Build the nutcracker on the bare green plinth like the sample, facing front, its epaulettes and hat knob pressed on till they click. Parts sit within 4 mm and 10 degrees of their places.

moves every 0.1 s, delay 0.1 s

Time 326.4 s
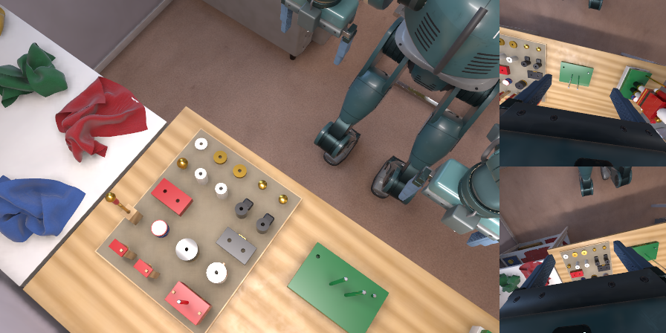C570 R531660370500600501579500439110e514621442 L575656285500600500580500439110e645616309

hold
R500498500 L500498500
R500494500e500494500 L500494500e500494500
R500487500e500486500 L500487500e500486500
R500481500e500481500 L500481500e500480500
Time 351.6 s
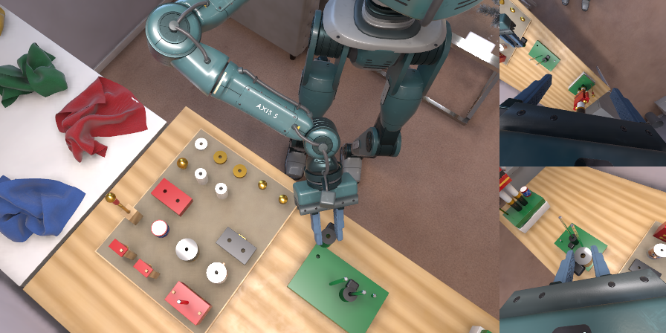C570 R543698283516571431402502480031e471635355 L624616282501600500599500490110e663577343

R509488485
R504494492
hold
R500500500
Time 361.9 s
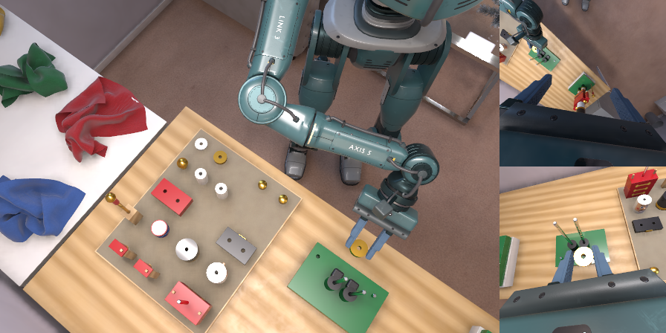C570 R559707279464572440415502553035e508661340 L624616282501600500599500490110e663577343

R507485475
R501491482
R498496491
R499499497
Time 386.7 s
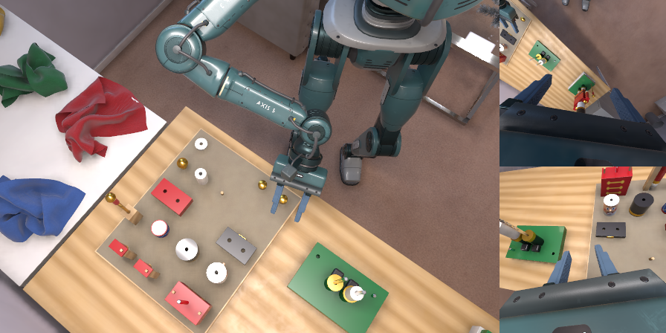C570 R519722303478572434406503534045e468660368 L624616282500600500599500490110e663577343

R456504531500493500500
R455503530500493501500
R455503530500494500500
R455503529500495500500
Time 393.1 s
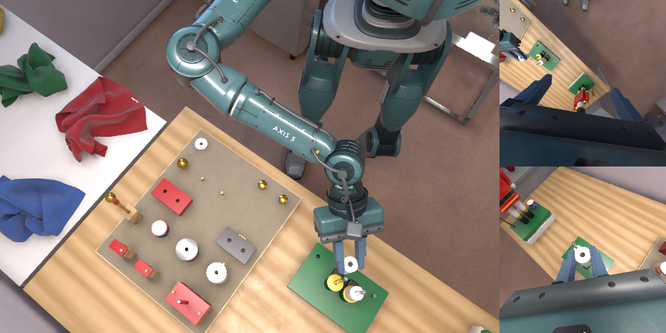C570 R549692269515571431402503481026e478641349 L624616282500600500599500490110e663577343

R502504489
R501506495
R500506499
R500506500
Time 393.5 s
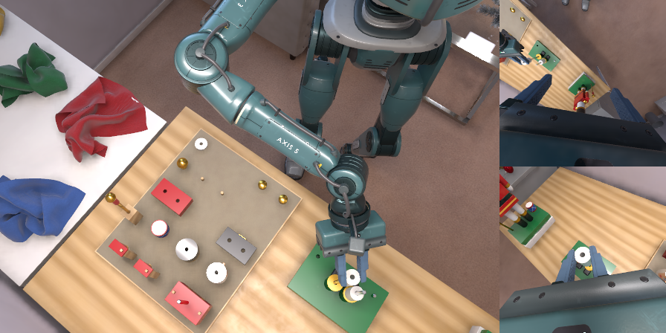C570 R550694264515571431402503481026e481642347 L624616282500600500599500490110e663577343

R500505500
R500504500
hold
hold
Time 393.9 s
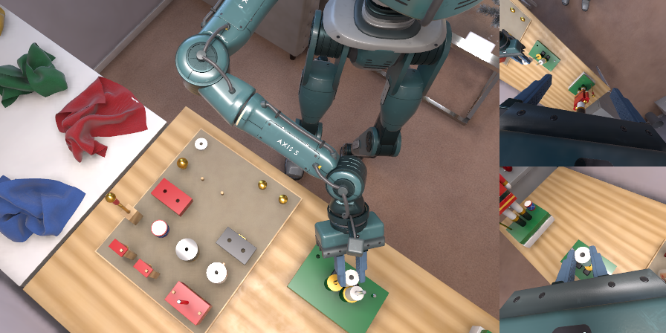C570 R550696264515571431402503481026e481643347 L624616282500600500599500490110e663577343

hold
R500511500
R500523500
R500534501
R500539500
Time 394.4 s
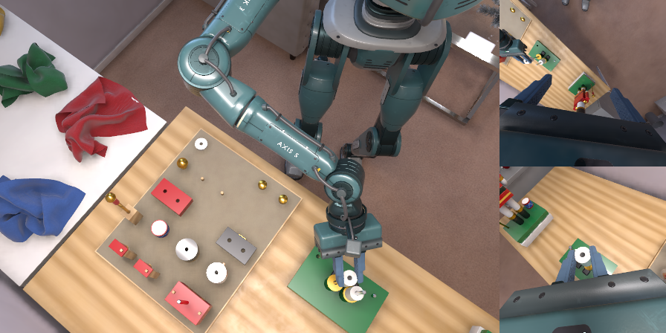C570 R550701264515571431402503481026e482645347 L624616282500600500599500490110e663577343

R500540500
R500536501
R500527501
R501517500
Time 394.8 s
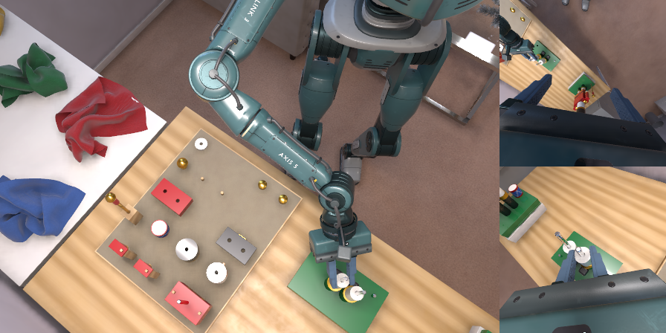C570 R550717265515571431402503481026e485654348 L624616282500600500599500490110e663577343

R500508500
R500503500500500500510
R500501500500500500509
hold
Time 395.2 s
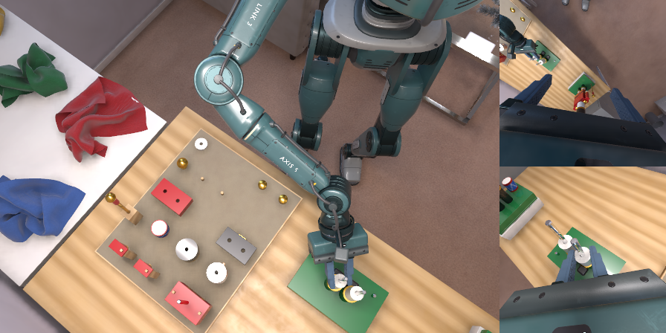C570 R550722265515571431402503481028e487657348 L624616282500600500599500490110e663577343

R500500500
hold
hold
R498492507
R496485515
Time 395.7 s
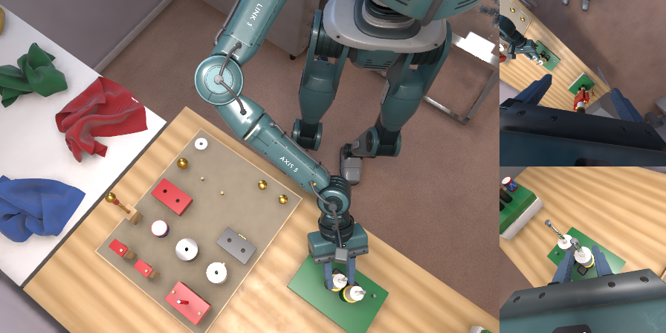C570 R550722265515571431402503481035e487657348 L624616282500600500599500490110e663577343

R494483519500501500500
R490487520500502500503
R481494522500504500500
R472501525500506500510
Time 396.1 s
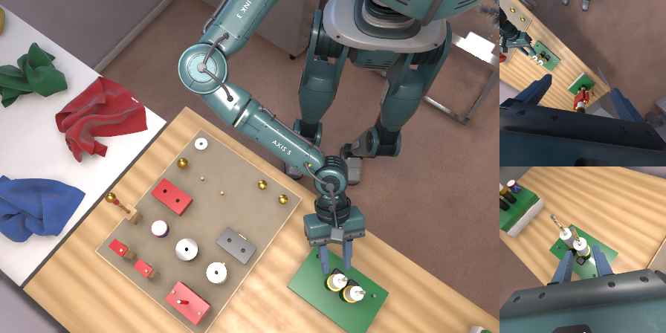C570 R546715273514571431401503483038e480654352 L624616282500600500599500490110e663577343

R463506527500508500500
R457510528500510500512
R453513528500512500500
R452513527500514500516
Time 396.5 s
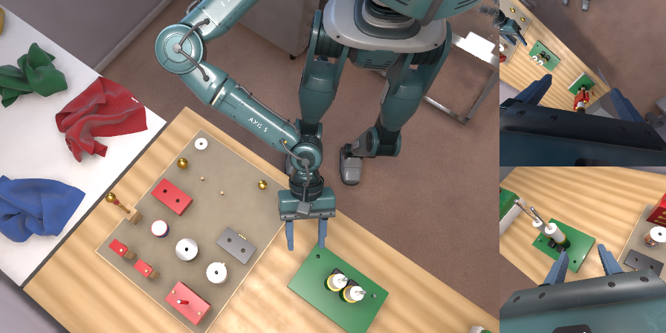C570 R529718285504571429400502496059e469654363 L624616282500600500599500490110e663577343

R451513526501514500500
R451512525501514500516
R450511525500515500500
R449511525500516500515
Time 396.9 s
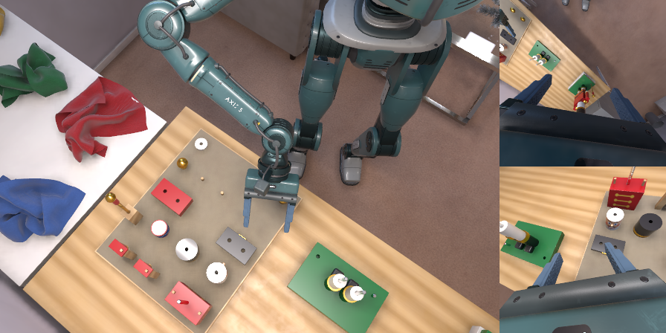C570 R508724296489571431402502517083e461654376 L624616282500600500599500490110e663577343

R449510525500515500500e487490525
R449509524500514500515e489489523
R449508524500514500500e490489524
R449508524501514500507e491489524
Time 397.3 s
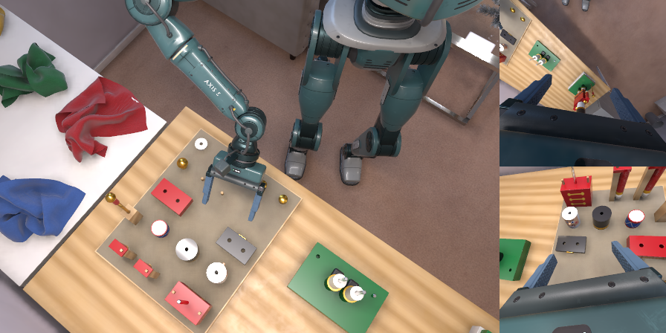C570 R486728307474571434408503539107e455650388 L624616282500600500599500490110e663577343

R448507523501513500500e493488520
R449507522500511501500
R453509519500509501500
R459512515500508500500
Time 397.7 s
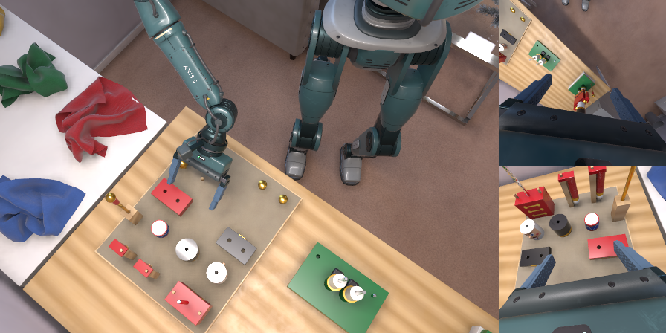C570 R464731317463571441416502555110e452645398 L624616282500600500599500490110e663577343

R471513508500505500500
R484513503501502500500
R494508500
hold
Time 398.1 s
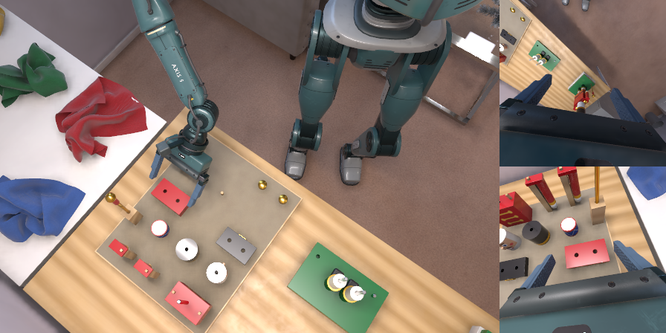C570 R453737320459572443420502560110e451644400 L624616282500600500599500490110e663577343

hold
R497507496
R494515492
R495520493
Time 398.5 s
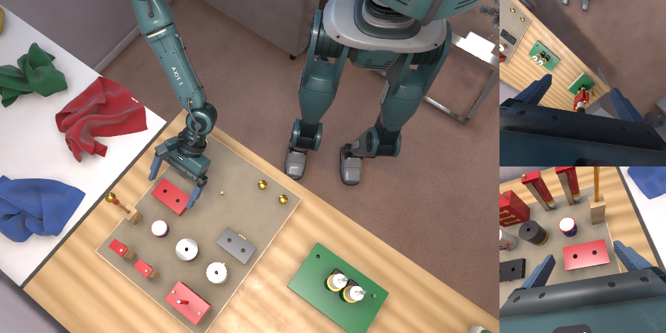C570 R452739319459572444420502560110e452645399 L624616282500600500599500490110e663577343

R498519497499501500500
R500515500
R500510500500500500500
R500505500
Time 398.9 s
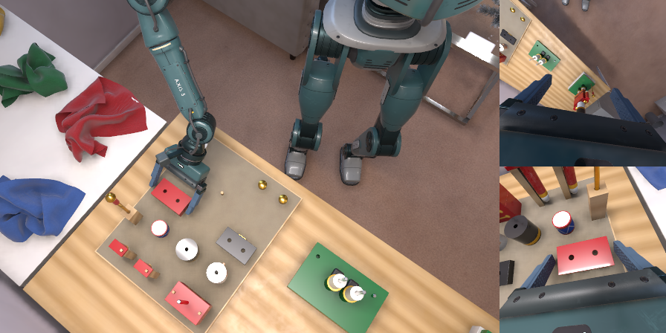C570 R451746317459571443421502561110e454651396 L624616282500600500599500490110e663577343

hold
hold
R500500500500500500473
hold
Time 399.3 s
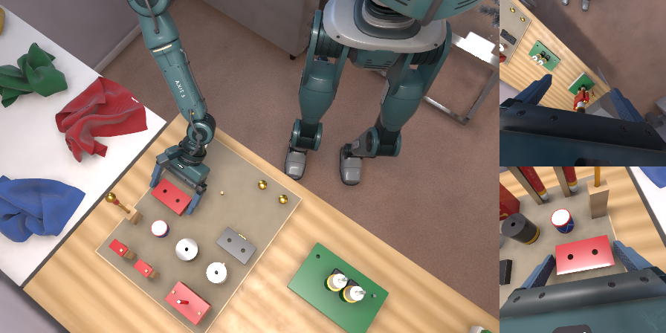C570 R451747318459571443420502560110e454651395 L624616282500600500599500490110e663577343

hold
hold
hold
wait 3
R501490500
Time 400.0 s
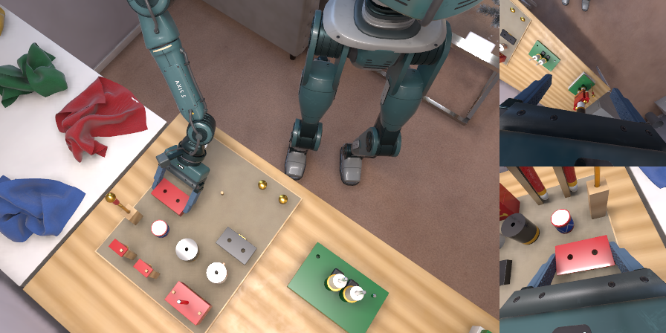C570 R451747317459571443420502560094e454651395 L624616282500600500599500490110e663577343

R503481499
R508477497
R517478495
R529481492
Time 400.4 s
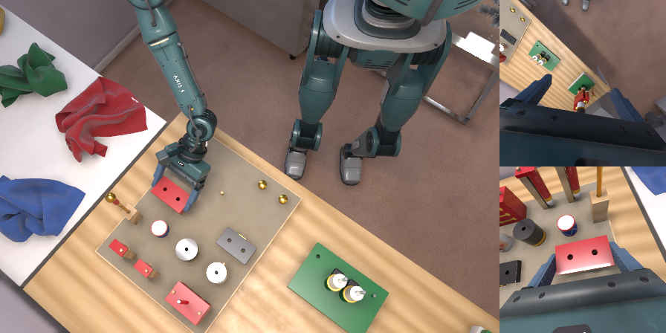C570 R453741317459572443420502560094e453648397 L624616282500600500599500490110e663577343

R539483489
R546486487
R549487486e509511476
R550488485e511512472
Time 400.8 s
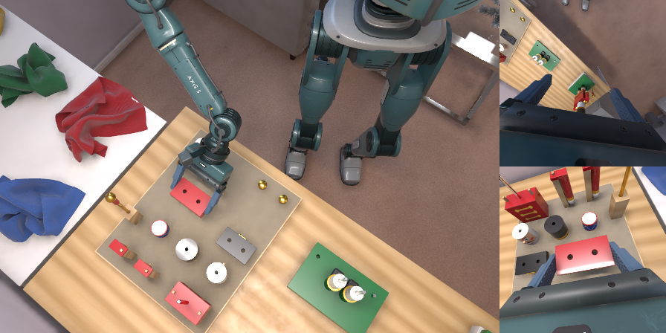C570 R468733313459572444420502560094e454650393 L624616282500600500599500490110e663577343

R550488485
R550489486
R550489486
R550488485
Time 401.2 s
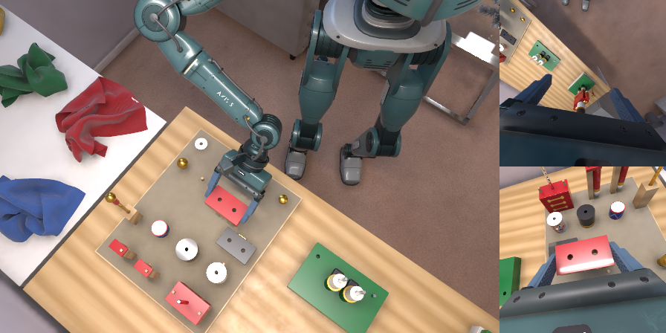C570 R490728307459572444420502560094e460656381 L624616282501600500599500490110e663577343

R550487484
R550487484
R549487484
R549485484e534506467
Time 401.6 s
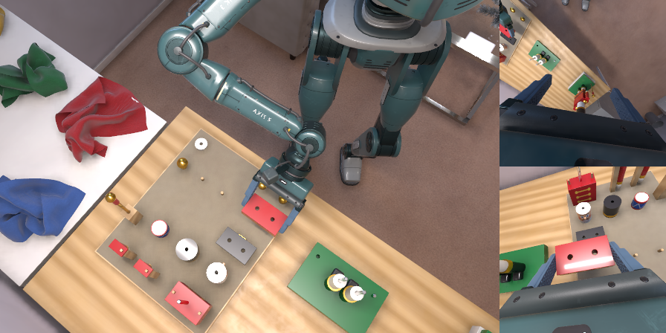C570 R512723300459572444420502560094e471662367 L624616282501600500599500490110e663577343

R549484483
R548483483
R547483482
R546481481
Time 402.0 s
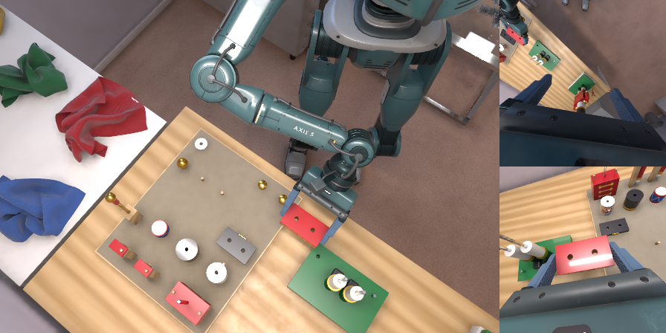C570 R533716293459572444420501560094e486665353 L624616282500600500599500490110e663577343

R545480480
R542478478
R538478478
R530480478
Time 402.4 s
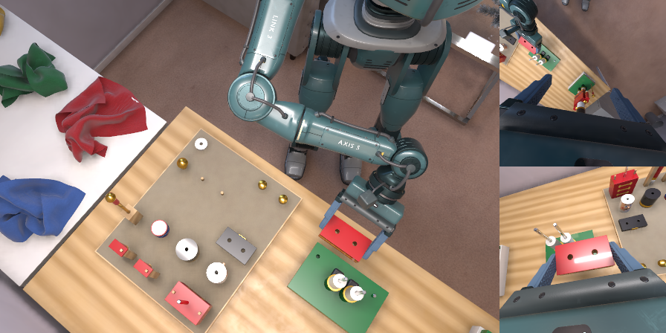C570 R552708284459572444420501560094e504663343 L624616282501600500599500490110e663577343

R520483478
R509488481
R501492485
R498496492
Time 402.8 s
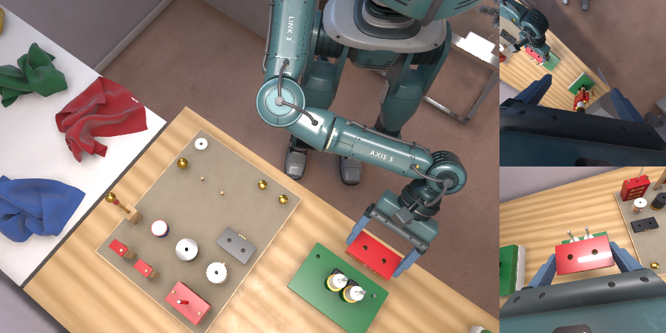C570 R561701275459572444420501560094e515659338 L624616282500600500599500490110e663577343

hold
hold
R500500500
R499500498
R494500492
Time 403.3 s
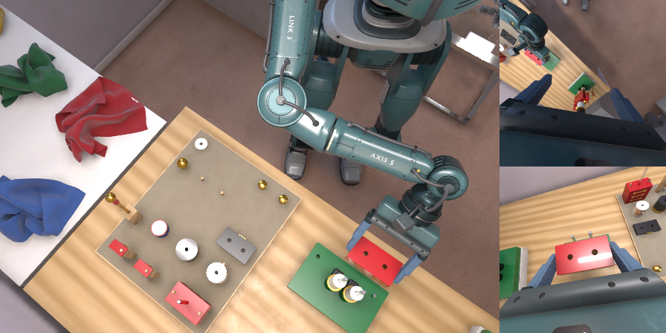C570 R561700273459572444420502560094e515658337 L624616282500600500599500490110e663577343

R488500485
R484500480499500501500
R485500479
R488502483
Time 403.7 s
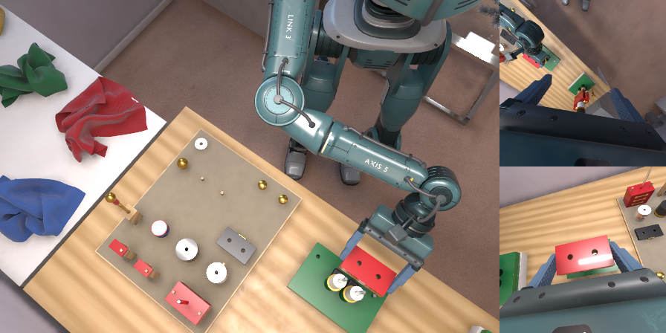C570 R557700267459572444420501560094e514657337 L624616282500600500599500490110e663577343

R491504488
R495505494
R498506499
R500507501
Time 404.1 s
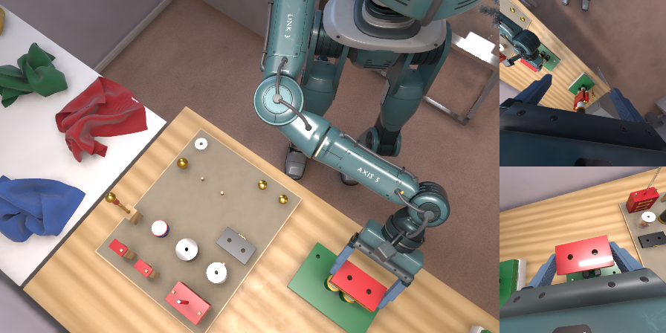C570 R553701262459572443420501560094e514656337 L624616282500600500599500490110e663577343

R500506500
hold
hold
hold
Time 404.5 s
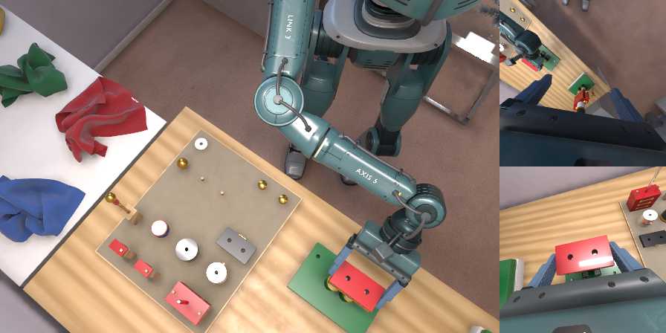C570 R553704262459571443420501560094e514657337 L624616282500600500599500490110e663577343

R500509500
R500519500
R500526501
R501527501
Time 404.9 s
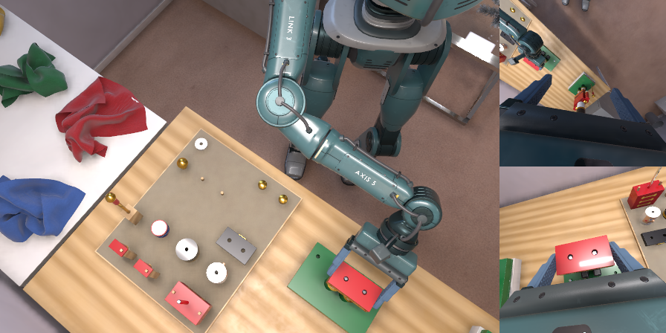C570 R553709262459571443420501560094e515659338 L624616282500600500599500490110e663577343

R501521500
R500513500
R500506500
R500503500500500500510
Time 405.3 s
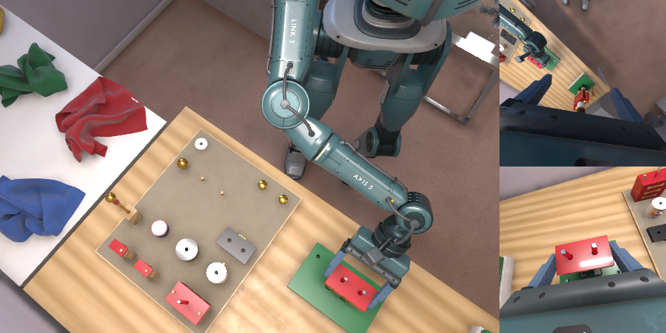C570 R553717262459571443420502560094e517663339 L624616282500600500599500490110e663577343

R500501500500500500506
hold
hold
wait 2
R505492507
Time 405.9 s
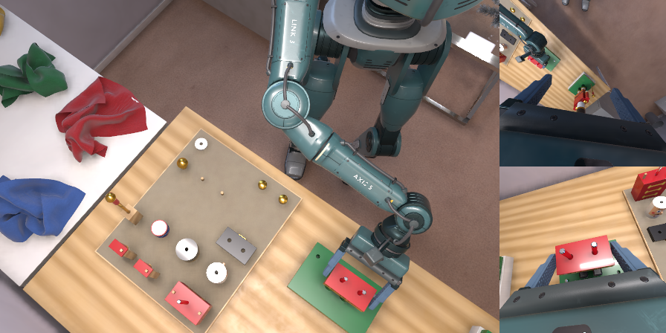C570 R553717262459571443420502560100e517663340 L624616282500600500599500490110e663577343

R509485513
R511482518
R508485521
R501492526e486499502
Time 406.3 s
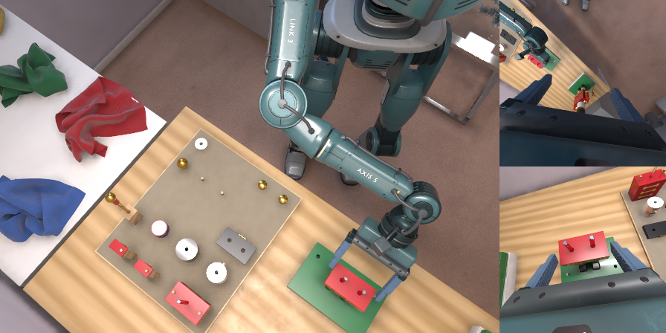C570 R556712267459571443420502560100e516662339 L624616282500600500599500490110e663577343

R493501529500500500503
R483510531
R475517532501500500507
R467522529
